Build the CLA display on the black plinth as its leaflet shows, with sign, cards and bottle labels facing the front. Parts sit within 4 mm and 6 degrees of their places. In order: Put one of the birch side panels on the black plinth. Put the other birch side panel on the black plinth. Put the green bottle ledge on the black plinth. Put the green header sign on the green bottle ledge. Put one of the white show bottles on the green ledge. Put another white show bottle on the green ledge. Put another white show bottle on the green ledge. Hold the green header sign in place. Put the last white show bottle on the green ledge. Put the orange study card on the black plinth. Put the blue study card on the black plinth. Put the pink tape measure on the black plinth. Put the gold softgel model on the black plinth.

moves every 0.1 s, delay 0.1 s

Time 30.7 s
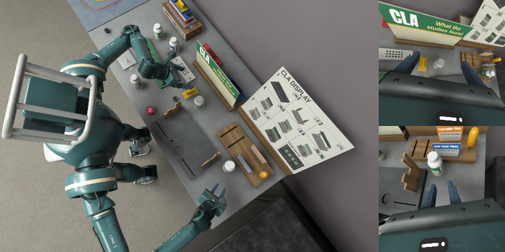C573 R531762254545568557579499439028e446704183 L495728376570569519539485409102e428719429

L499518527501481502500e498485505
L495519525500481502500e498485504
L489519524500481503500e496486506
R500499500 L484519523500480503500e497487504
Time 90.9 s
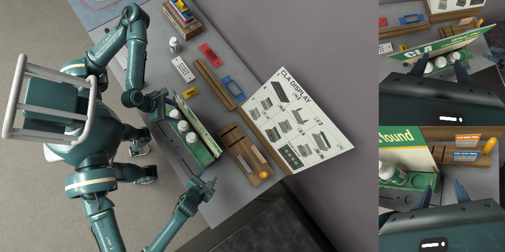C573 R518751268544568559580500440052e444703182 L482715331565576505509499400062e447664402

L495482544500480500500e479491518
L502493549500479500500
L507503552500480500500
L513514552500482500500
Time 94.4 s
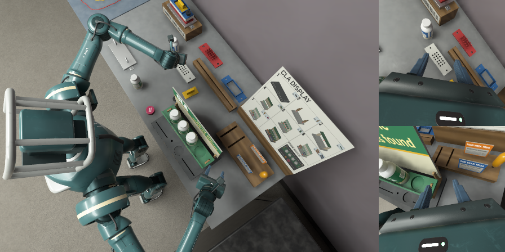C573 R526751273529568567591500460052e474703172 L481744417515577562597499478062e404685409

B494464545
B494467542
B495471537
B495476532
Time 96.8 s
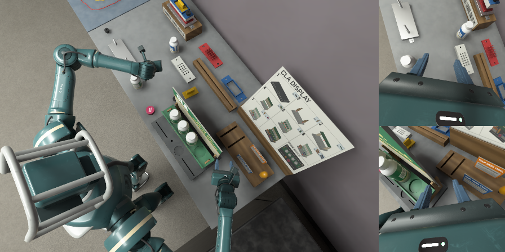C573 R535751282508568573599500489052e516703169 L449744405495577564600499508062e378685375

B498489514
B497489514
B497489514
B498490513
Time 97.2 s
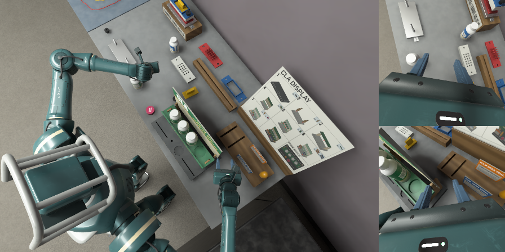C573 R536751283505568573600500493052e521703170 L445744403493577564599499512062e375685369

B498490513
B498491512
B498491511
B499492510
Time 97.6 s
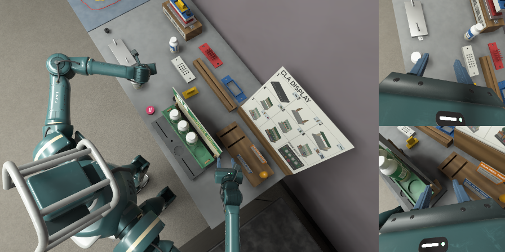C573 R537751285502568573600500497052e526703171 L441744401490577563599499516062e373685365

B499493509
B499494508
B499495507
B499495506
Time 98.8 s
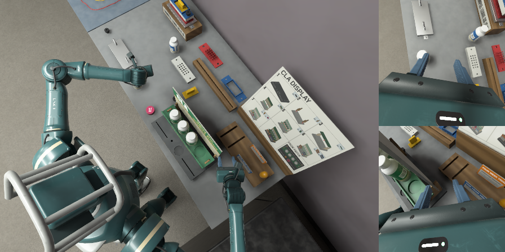C573 R538751286499568573600500501052e532703172 L437744398488577563598499520062e371685359

B499496504
B499496505
B499496506
B499495506
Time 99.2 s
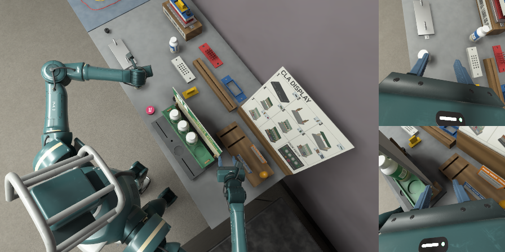C573 R538751286498568573600500502052e534703172 L436744397487577563598499521062e370685357

B499495506
B499495507
B499495507
B499494507
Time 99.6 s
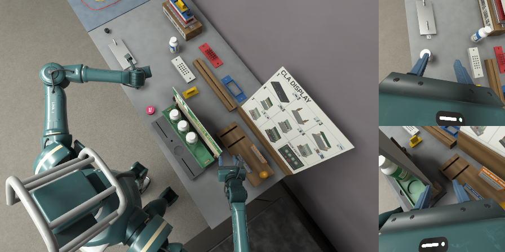C573 R538751287497568573600500504052e536703173 L434744396486577563597499523062e369685355

B499494506
B499495506
B499496506
B499496506
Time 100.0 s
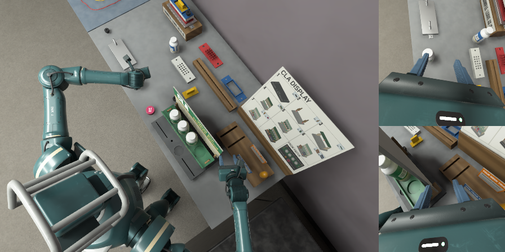C573 R539751288495568573600500506052e539703174 L433744394485577562597499525062e368685352

B499497505
B499497503
B500498502
B500498502
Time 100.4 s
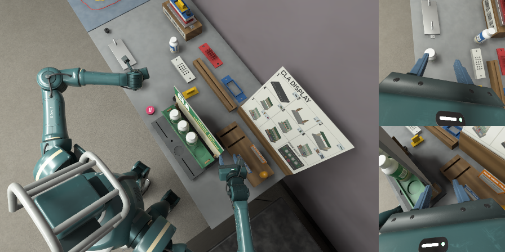C573 R539751288494568573600500508052e540703174 L431744393484577562596499526062e367685350

hold
hold
hold
L500501500
L499504499501497500500
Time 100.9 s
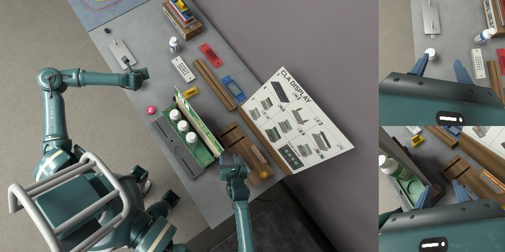C573 R539751289494568573600500508052e541703174 L431744393483577562596499527062e367685350

L498508498502492501500
L497513497502487501500
L497517496503484501500
L496520495503482502500
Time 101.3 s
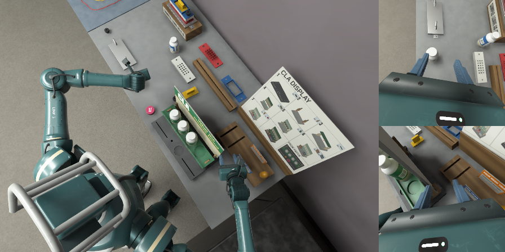C573 R539751289494568573600500508052e541703174 L430747393477575562593499536062e371686351

L495520496503482503500
L494521499503484502500
L492520503502488502500
L493516505501494501500
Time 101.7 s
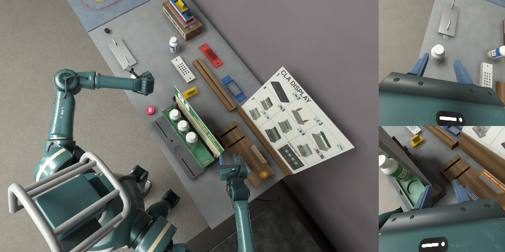C573 R539751289494568573600500508052e541703174 L428755391460572557582499558062e380691352

L495509505
L497504503
hold
hold
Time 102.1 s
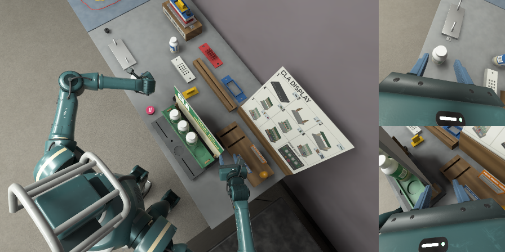C573 R539751289494568573600500508052e541703174 L426760393456571556578499562062e381694352

hold
L496506505500499501500
L490513511
L486520515
L485522517501500501500
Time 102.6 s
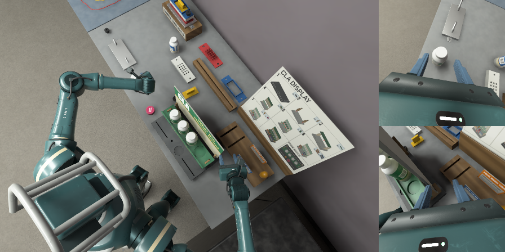C573 R539751288494568573600500508052e541703174 L424762395455570555578500563062e380695352

L487519516
L490515512500500500500
L494509507
hold
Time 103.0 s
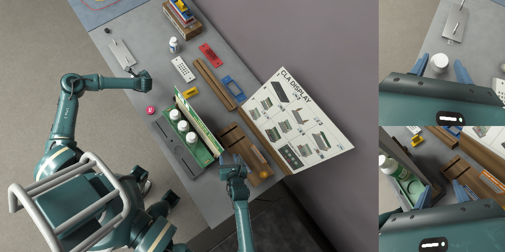C573 R539751289494568573600500508052e541703174 L419770401455570556578500563062e379699352

L500500500
L500499499500500500460
L500499500500500500460
L500500500500500500460
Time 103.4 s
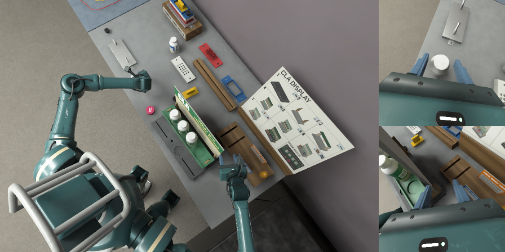C573 R539751289494568573600500508052e541703174 L418771402455570555578501563061e379699352

L500500500500500500460
L500500500500500500460
L500500500500500500464
hold
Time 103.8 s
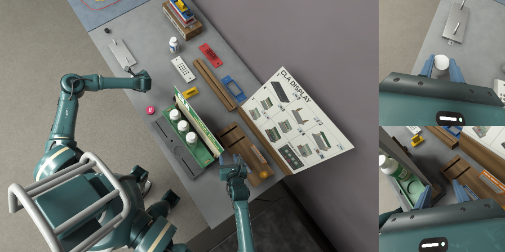C573 R539751289494568573600500508052e541703174 L418771402455570555578500563035e379699352

hold
Re500500499 L503492496500502500500e499492500
L506482491500504500500
L513474480500509500500
L520471469500514500500
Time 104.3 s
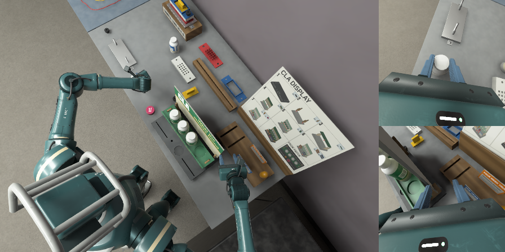C573 R539751289494568573600500508052e541703174 L420768400456570557579500561035e378697352

L525469462500518500500
L527469459500519500500
L527470457500519500500e500482498
L528471457500519500500e506479497
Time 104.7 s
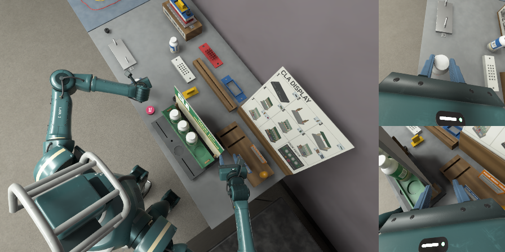C573 R539751289494568573600500508052e541703174 L429756386471570565591500541035e374690351

L528472456500519501500e509480497
L529473455499520501500
L530475455499520500500
L530477453499520500500
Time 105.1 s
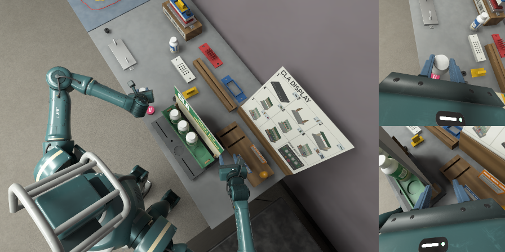C573 R539751289494568573600500508052e541703174 L440744367490570570599501514035e377682350

L530480452500520500500
L531482451500520500500e525485495
L531484451500520500500e529485493
L531485450499520500500e530486491
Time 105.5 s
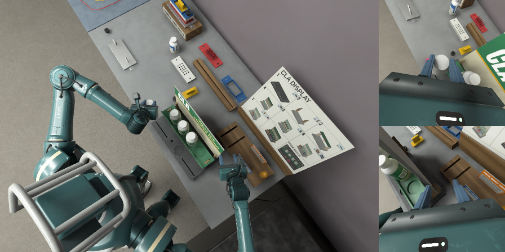C573 R539751289494568573600500508052e541703174 L452735347510571570599500485035e386677348

L531487449499520500500e531488490
L531487449499520500500e532489488
L531487449500520500500e533490486
L531486449500520500500e532490485
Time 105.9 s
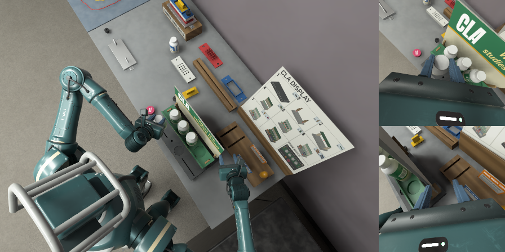C573 R539751289494568573600500508052e541703174 L465730326529571564591501458035e399671344

L531487449499520499500e531491483
L531487449499520499500
L530488450499520500500
L529488452500520500500
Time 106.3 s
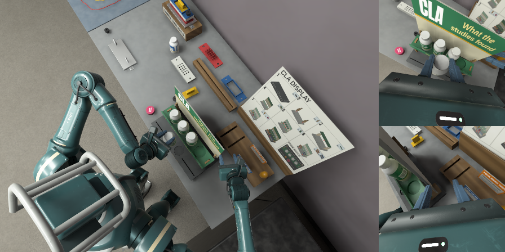C573 R539751289494568573600500508052e541703174 L477724304546572552575500434035e412668337

L527491458500520500500
L525493466500520499500
L523497476499520499500
L521500484499520499500e498506504
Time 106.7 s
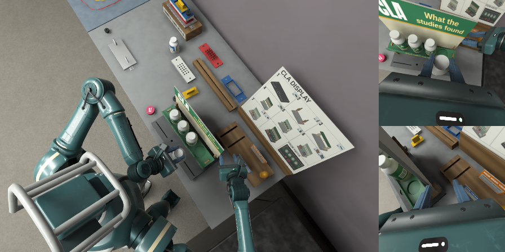C573 R539751288494568573600500508052e541703174 L488720286559572538554500416035e421667331

L518504493499520500500
L515507501500520500500
L513510507500520499500
L512511510500520499500
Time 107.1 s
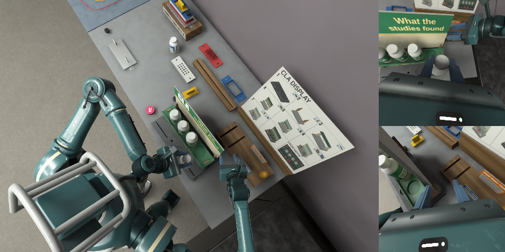C573 R539751288494568573600500508052e541703174 L496722282567572519527500404035e419671334

L511511511499520499500
L511511511499520500500e481515515
L511512511500520500500e484514512
L511511511500521499500e486512509
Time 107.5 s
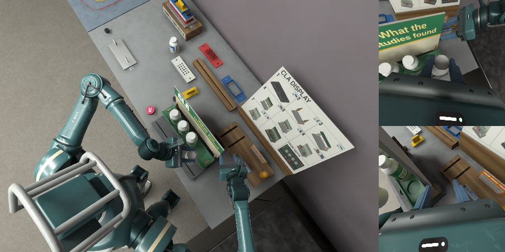C573 R539751289494568573600500508052e541703174 L501726286570571498499499400035e411679342

L510512511500521499500
L510510511500520499500
L509511510500520500500
L509511511500520499500
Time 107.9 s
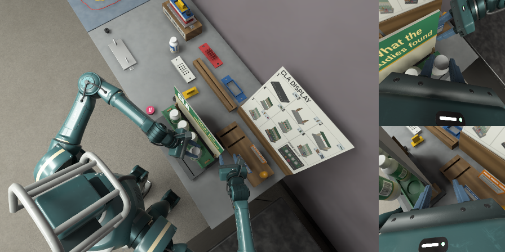C573 R539751289494568573600500508052e541703174 L505731291567571478470499405035e407684345

L508510510500519499500
L507510508500516499500
L505509505500511499500
L503509502500506500500
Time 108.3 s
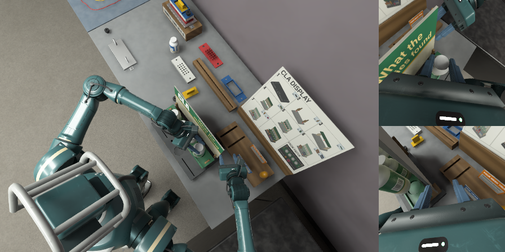C573 R539751289494568573600500508052e541703174 L509736295559570461447498415035e407694346

L500506501
hold
hold
L500499500
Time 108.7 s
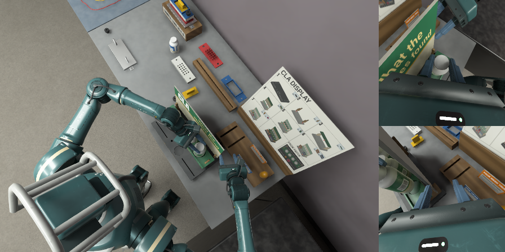C573 R539751289494568573600500508052e541703174 L509739295557570458442498418035e408697346

hold
hold
L502506501501500499500
L504513502502499498500
L503517501
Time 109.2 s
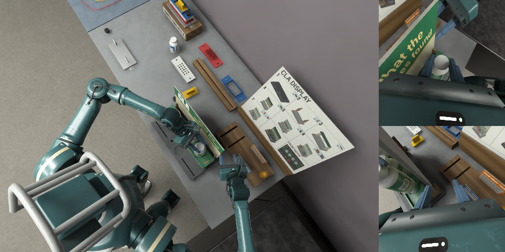C573 R539751289494568573600500508052e541703174 L510740296558570459442500418035e408697346

L501516500
L500514500
L500511500
L500506500
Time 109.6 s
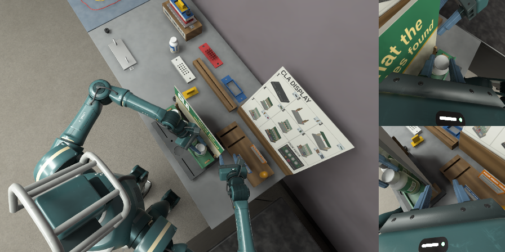C573 R539751289494568573600500508052e541703174 L511747296559570460443501418035e408701346

hold
hold
L500500500500500500517
hold
hold
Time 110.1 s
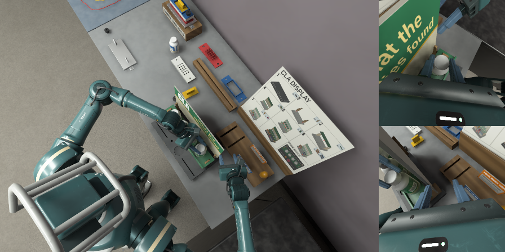C573 R539751289494568573600500508052e541703174 L511747296559570460443501418035e409701346

hold
hold
hold
hold
R508501500498497500478 L494492504
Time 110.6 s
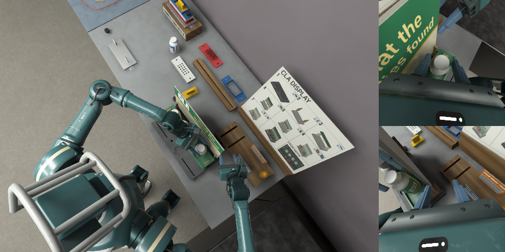C573 R539751289494568573600500508052e541703174 L511747296559570460443501418052e409701346

R518503501495494499500 L487484509e486490506
R530505502492491498500 L479477516
R539506502490489498500 L473476520
R545506502489487497500 L466481529500498500500
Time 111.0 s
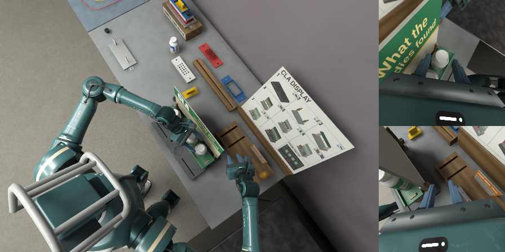C573 R548752289488574566598500517030e542703178 L504741300559570460443501418052e403698348

R547506503488485496500 L462488536500497499500
R547507502488485495500 L459494540499496499500
R548507502488485495500 L459498541499496499500
R549508502489486494500 L460502541500495500500e451503499
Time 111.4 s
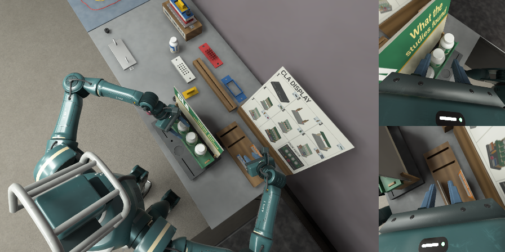C573 R568755289480585550593500537030e547705192 L489736316562569463447501415052e384698352

R547509503489487493500 L460504541500495500500e453503496
R537512503491489494500 L460507541499496500500e454506493
R526516504493492495500 L460510541499496499500e458507491
R513514504 L461511541500495499500
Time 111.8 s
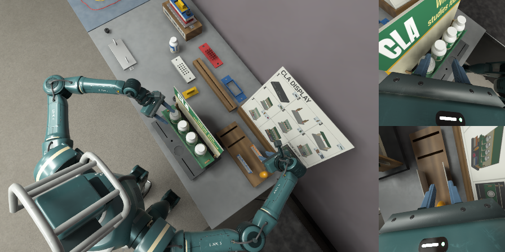C573 R584759290478592534584501553030e548706213 L472738333564569466453501412052e364700351

R504511502 L461513540500495499500
R501505501500500499500 L461515540500496500500
L461518540499496500500
L463520539499495499500
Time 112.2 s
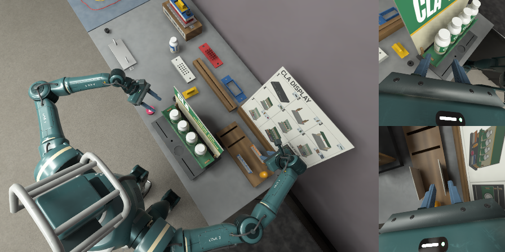C573 R586763291479593531583500555030e547707219 L456744350567568471459501409052e348703346

L463522538500495499500
L464523538500495499500
L465524538500495500500
L466525536500495500500e493503495
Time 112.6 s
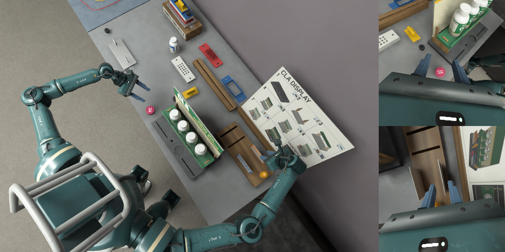C573 R586763291479593531583500555030e547707219 L441753366570567475466501406052e339706341

L468524533500496499500e495503496
L475520526500497499500e498503498
L483515518500497500500
R500500500 L492507509
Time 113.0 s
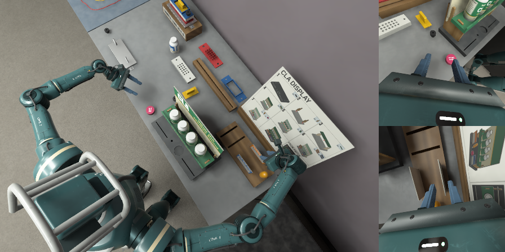C573 R586763291479593531583500555030e547707219 L429762379572566478470501404052e337708340

L497503503
hold
hold
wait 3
R501500500
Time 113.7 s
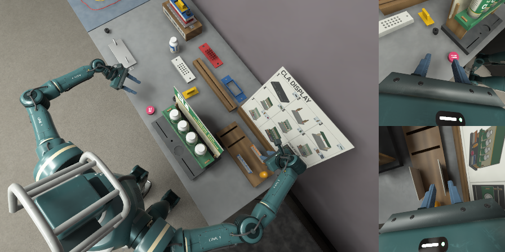C573 R586763291480593531583500555030e547707219 L428763380572566479472501404052e337708340

hold
hold
hold
R498508504
R495518507
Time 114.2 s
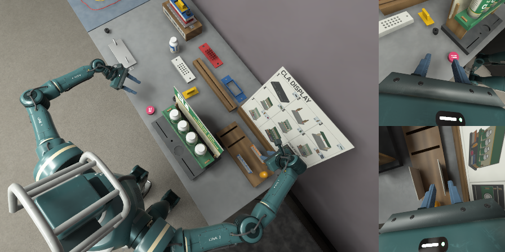C573 R587763291480593531583500555030e547707219 L428763380572566479472501404052e337708340

R493527509
R493529510499500499500
R494526509
R495521507
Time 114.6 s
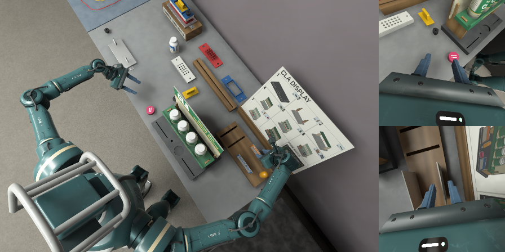C573 R584774295480593531583500555030e546711223 L428763380572567479472501404052e337708340

R498512504
hold
hold
R500499499500500500470
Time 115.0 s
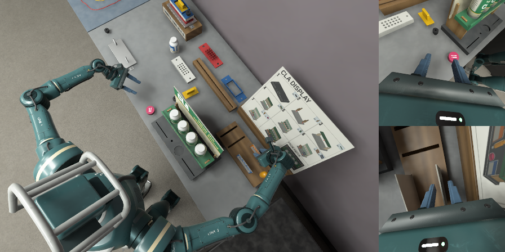C573 R583778297480593531583500555030e544714225 L428763380572566479472501404052e337708340

hold
R500500500
hold
hold
